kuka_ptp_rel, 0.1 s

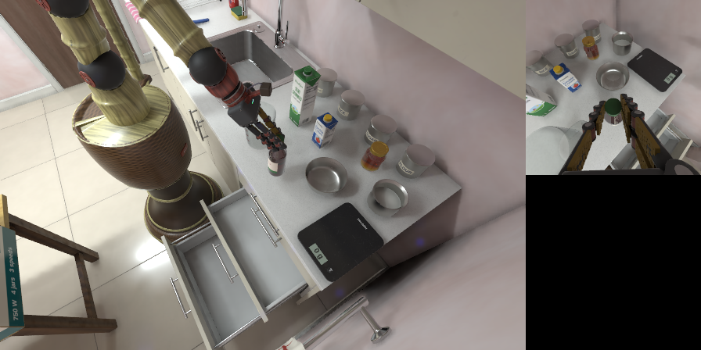R joints 15 7 8 122 55 14 111, 625 -103 1116, 59 5 -80, 7 -100 -1, 30. Torso joints 255. Camera 693 -564 1680, -12 51 -85, 97 23 -1

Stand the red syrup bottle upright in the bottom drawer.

PTP_REL {A1 1.08, A2 -0.35, A3 0.00, A4 0.47, A5 -0.14, A6 -0.29, A7 0.46}
GRIP(21.0)
